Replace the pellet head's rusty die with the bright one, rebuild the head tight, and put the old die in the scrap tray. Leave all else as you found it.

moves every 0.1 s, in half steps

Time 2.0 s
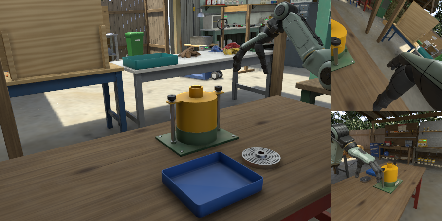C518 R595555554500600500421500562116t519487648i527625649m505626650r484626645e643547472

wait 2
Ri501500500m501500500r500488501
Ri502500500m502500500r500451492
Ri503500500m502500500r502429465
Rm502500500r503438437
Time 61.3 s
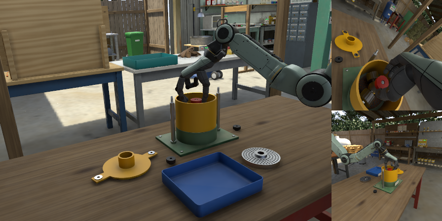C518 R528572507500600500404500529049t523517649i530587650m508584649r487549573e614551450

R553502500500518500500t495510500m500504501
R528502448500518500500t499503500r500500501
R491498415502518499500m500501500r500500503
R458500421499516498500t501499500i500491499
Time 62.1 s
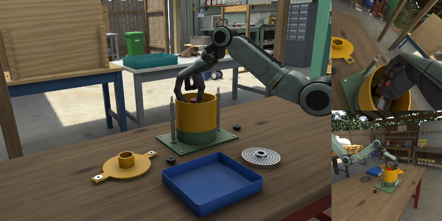C518 R524572498501600500415500553042t520525649i531585650m508586650r487549577e612554442

R561498571501518502500m500503500r500499502
R570502534501518502500t490510499m500503501
R552502487501516502500t491512498
R510502444502518499500t498503499i500500499
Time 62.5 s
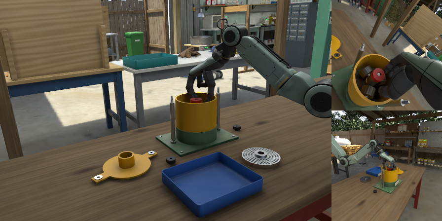C518 R535572508499600500423500564044t520524649i531587651m508587650r487548579e618559442

R464500419501518497500
R431500435499516498500t502498501i501493499
R424502472499514498500i500486499m501494499
R457502522499514498500i500496500m501490498
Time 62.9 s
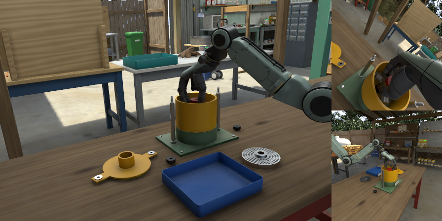C518 R526572497500600500433500574045t519526649i531588650m508591651r487548579e611557436

R500498562500516500500m500497499
R550498568499518503500i500502500
R580498549501518502500m500501500
R577500510502518499500t490510499
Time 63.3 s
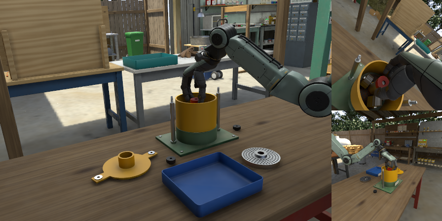C518 R532571507500600500445500583051t525517650i531587650m508586649r487548579e613556440

R544502468500516500500t491512498
R488504442500516500500t498503499
R439500436501516497500
R416500460499508498500t502498500
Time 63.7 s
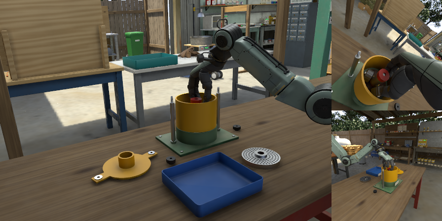C518 R532571500500600501457499590049t518527648i531597651m508591650r487548579e612558434

R422502491i500488499
R466500529i500496500m501492499
R516498557i500499500m500498500
R561498555i500501500
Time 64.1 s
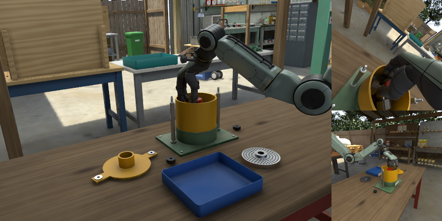C518 R523571502501600500457500590042t520525648i531586650m508586650r487548579e606552438

R585500533t496502500m500501500
R575502499t490509500m500501500
R541502466t492512499
R486502446t498503500
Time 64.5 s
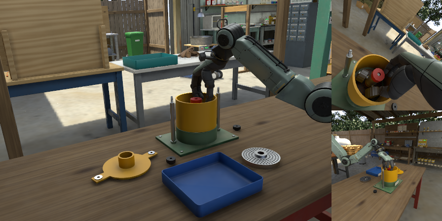C518 R538571504499600500457500590043t520525649i531587650m508587650r487548579e615559436

R437500441t499500500
R414500461t502499500
R419502486i500488499
R450502496i500496500m501492499
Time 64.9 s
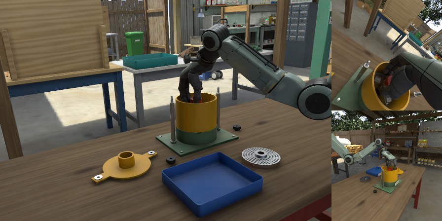C518 R523571498500600500457500590043t519526649i531587650m508589650r487548579e606554434

Ri500499500
R502498503i500502500m500499500
Rm500501500
R500500504500500500500i500501500
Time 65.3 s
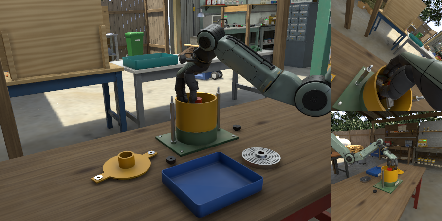C518 R521571498500600500457500590042t520526649i531586650m509586650r487548579e605553435

R510500531
R530498557
R562500553
R585500533t495502500
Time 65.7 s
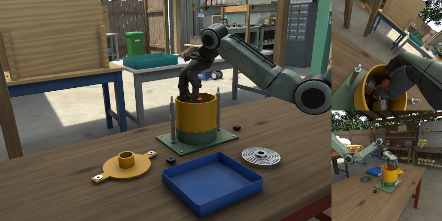C518 R525571505500600500457500590047t528521649i531587650m509586650r487548579e608554438

R578502500t490509499
R542502468t491512499
R483502445t498503499
R436502440t499500500
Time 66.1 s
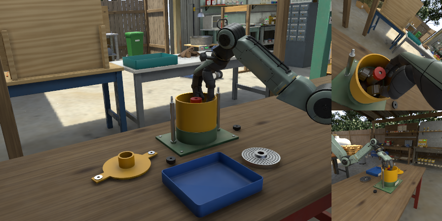C518 R536571502499600500458499591044t518527648i530592650m509587650r487548579e614559435

R415502463
R422504491i500488499m500495499
R466500529i500496500m500492499
R516498557i500499500
